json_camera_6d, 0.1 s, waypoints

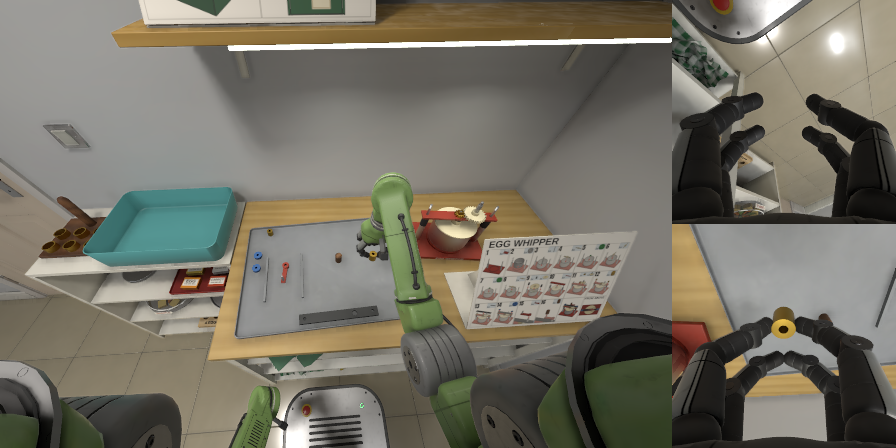R 108 72 692, -2 53 85, -100 1 -4, 17, tips 19 -16 147, 18 17 147, -18 7 144, -18 -8 144. L -261 683 830, -23 70 67, -45 53 -71, 40, tips 18 28 147, 18 -28 147, -18 -28 147, -18 28 147. Base. Camera 1621, 0 -64 -77
{"right": {"position": [0.108, 0.072, 0.692], "rotation": [0.029, 0.851, -0.525, -0.999, 0.012, -0.036], "gripper": 0.017, "thumb": [0.019, -0.016, 0.147], "index": [0.018, 0.017, 0.147], "middle": [-0.018, 0.007, 0.144], "ring": [-0.018, -0.008, 0.144]}, "left": {"position": [-0.261, 0.683, 0.830], "rotation": [0.861, 0.470, -0.193, -0.452, 0.535, -0.714], "gripper": 0.040, "thumb": [0.018, 0.028, 0.147], "index": [0.018, -0.028, 0.147], "middle": [-0.018, -0.028, 0.147], "ring": [-0.018, 0.028, 0.147]}, "base": [0.000, 0.000, 0.000]}

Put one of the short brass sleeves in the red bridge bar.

{"right": {"position": [0.165, 0.048, 0.694], "rotation": [-0.171, 0.837, -0.519, -0.985, -0.134, 0.109], "gripper": 0.003, "thumb": [0.019, -0.008, 0.144], "index": [0.018, 0.006, 0.143], "middle": [-0.018, 0.005, 0.143], "ring": [-0.018, -0.006, 0.143]}, "left": {"position": [-0.262, 0.682, 0.830], "rotation": [0.861, 0.471, -0.193, -0.452, 0.534, -0.714], "gripper": 0.039, "thumb": [0.018, 0.028, 0.147], "index": [0.018, -0.028, 0.147], "middle": [-0.018, -0.028, 0.147], "ring": [-0.018, 0.028, 0.147]}, "base": [0.000, 0.000, 0.000]}
